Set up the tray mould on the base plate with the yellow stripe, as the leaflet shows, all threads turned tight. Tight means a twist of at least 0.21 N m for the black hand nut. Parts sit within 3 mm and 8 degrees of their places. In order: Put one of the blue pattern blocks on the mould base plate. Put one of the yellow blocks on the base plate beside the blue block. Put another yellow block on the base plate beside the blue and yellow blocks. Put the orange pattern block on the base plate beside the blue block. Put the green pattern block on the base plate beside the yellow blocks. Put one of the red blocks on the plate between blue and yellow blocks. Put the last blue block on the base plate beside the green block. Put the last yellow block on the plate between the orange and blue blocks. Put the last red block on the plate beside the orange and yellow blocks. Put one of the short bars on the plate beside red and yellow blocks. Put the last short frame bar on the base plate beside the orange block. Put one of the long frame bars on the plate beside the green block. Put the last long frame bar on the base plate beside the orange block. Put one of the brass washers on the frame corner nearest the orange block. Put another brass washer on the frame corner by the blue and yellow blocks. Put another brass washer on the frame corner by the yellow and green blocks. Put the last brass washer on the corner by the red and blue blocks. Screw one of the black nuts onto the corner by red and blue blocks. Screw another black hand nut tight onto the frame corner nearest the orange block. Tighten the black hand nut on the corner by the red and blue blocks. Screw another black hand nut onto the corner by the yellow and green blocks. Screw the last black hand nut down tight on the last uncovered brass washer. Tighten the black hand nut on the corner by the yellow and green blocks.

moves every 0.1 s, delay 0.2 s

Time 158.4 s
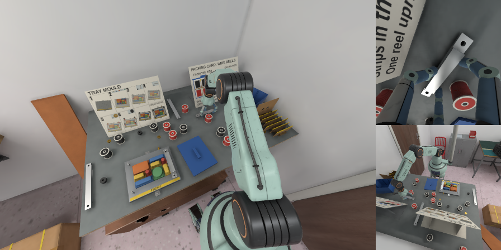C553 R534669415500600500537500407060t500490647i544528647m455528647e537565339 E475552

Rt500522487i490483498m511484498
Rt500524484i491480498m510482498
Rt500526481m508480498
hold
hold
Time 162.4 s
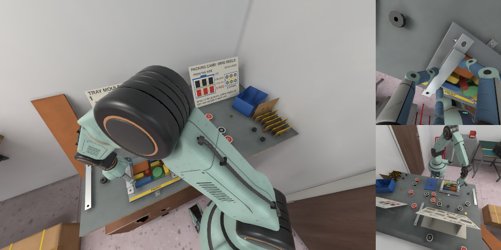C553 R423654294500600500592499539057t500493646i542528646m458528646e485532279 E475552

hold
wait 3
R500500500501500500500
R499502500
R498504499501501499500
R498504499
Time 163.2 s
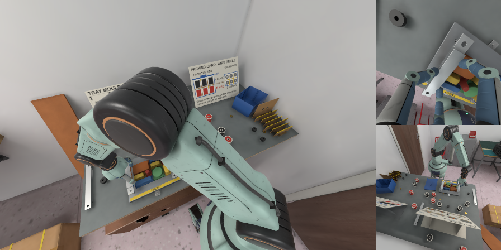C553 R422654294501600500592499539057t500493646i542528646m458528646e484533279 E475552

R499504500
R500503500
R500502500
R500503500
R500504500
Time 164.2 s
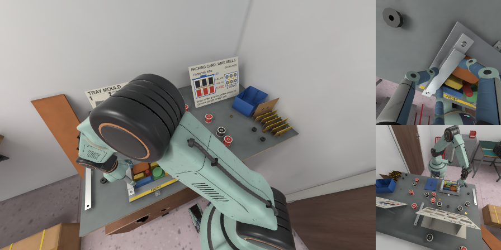C553 R422659294502600501592498539057t500493646i542528646m458528646e481535279 E475552

R502499501
R503499501
hold
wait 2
Rt500501500i514508499m486508499
Rt500501500i516509498m484509498
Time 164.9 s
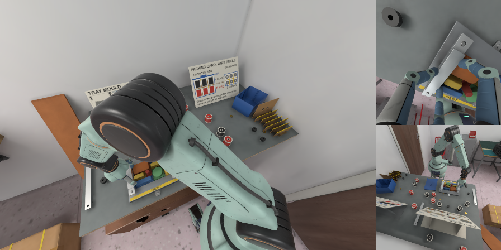C553 R422659294501600501592499539057t500492646i542528647m458528646e482535279 E475552

Rt500501500i517509498m483509498
Ri512507498m488507498
R500501500i506502501m494502501
Ri501498502m499498502
Rm502496502
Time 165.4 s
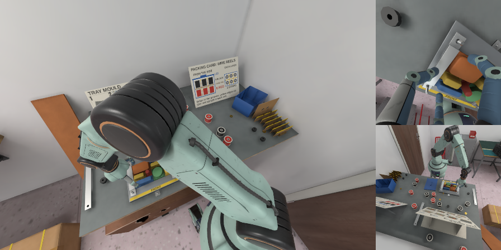C553 R422659294501600501592498538085t500493646i561538645m439538645e482535279 E475552

Ri498497501
hold
hold
Rt500495500i501500500m499500500
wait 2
Rt500499500
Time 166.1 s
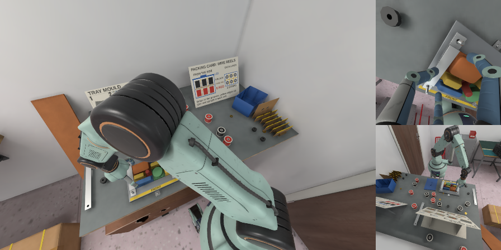C553 R422659294502600501592498538083t500492646i560535647m440535647e482535279 E475552

hold
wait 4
R499490500500496500500
R497482500500490500500
R491482499500477500500
R484486498499463499500
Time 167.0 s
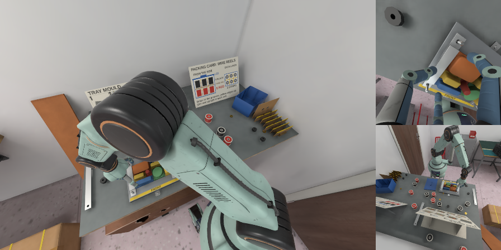C553 R422656294501600501590498543086t500488646i561535647m439535647e482534279 E475552

R478490498499453499500
R474494498499451500500
R470497497499450500500
R469499497499450500500
R467502497499448500500
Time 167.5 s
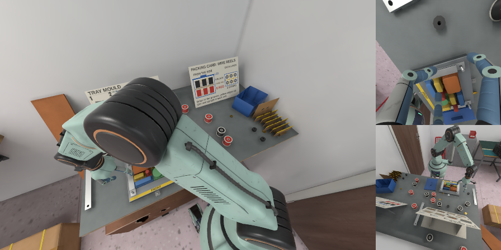C553 R411650293501600501536498593086t500488646i561535647m439535647e480536277 E475552

R467504497499450500500
R466505496499449500500
R466506497499449500500
R466508497499448500500
R468509497499448500500
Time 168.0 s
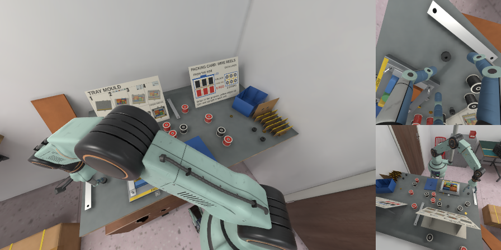C553 R393651292501600501444500583086t500488646i561535647m439535647e470548276 E475552

R470510497499449501500
R472511497499450501500
R476512498499452500500
R481512498500458500500
R488511499500467501500
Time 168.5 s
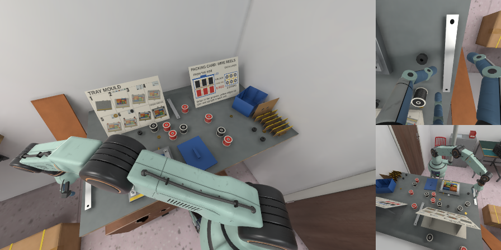C553 R378656290501600500400501509086t500488646i561535647m439535647e459567274 E475552

R494508499500478501500
R497505500500489501500
hold
R500500500500500500500
hold
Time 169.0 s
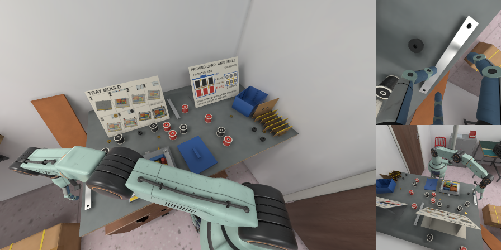C553 R372661290500600501410501457086t500488646i561535647m439535647e455579273 E475552

hold
Rt500489500i495498500m505498500
hold
hold
Ri499499500m501499500
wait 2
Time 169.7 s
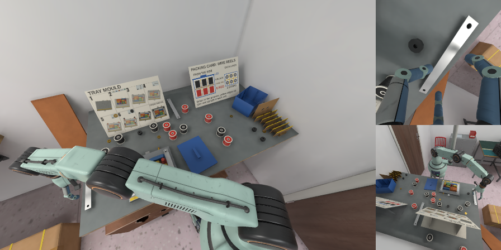C553 R372661290500600501410501457087t500478646i557533647m443533647e455579273 E475552

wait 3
R501505499
R502511498499500500500
R502516499
R501517500
R500514500
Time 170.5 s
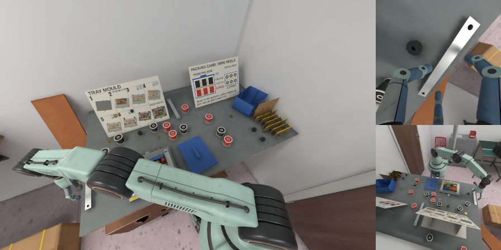C553 R373664289500600500410500457087t500477647i557533647m443533647e455579273 E475552

R499509500
R500505500
hold
hold
R500500500
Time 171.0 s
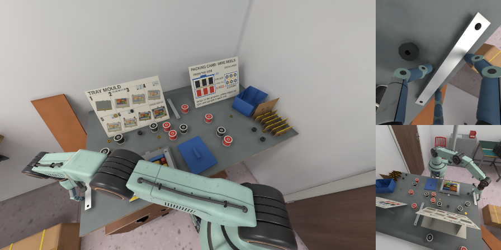C553 R373669289501600500410500457087t500477647i557533647m443533647e454583273 E475552

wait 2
Rt500512500i487493501m513493501
hold
Rt500514498i489494500m511494500
Rt500511497i493495499m506496499
Rt500516494i493494498m506495498
Rt500519491i493492498m507493498
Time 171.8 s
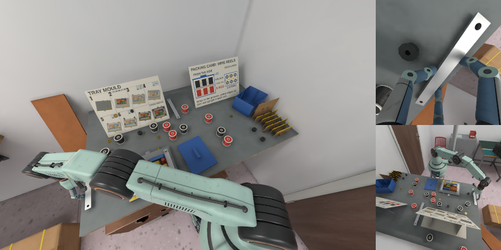C553 R373670289500600500410500457065t500487647i547528648m454527648e454583273 E475552

Rt500519490i493489498m507490498
Ri492484498m508486498
Ri491480498m509481498
Rm509480498
hold
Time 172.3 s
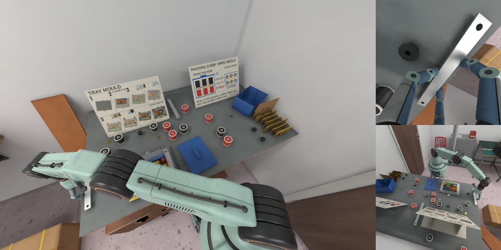C553 R373670289501600500410500457058t500493646i543529646m457529646e454583273 E475552

hold
R500491500
R502482500500499500500
R512476500500491501500
R524473501500482501500
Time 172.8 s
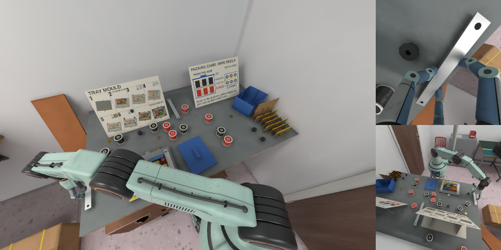C553 R373668289501600500410500457058t500490648i543526646m457526646e455582273 E475552

R538474501500476500500
R547477501500475499500
R551479501500475499500
R551481501500476499500
R553483501500476499500
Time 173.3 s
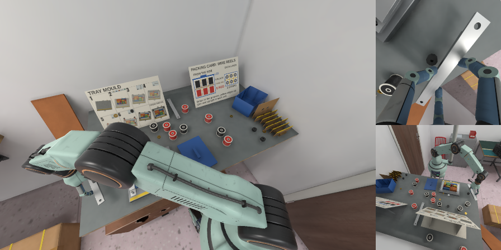C553 R388656289500600500429500430058t500490648i543526646m457526646e465554275 E475552

R553485501499476499500
R553487501499477499500
R553489501500477499500
R554491501500476499500
R554494501500475499500
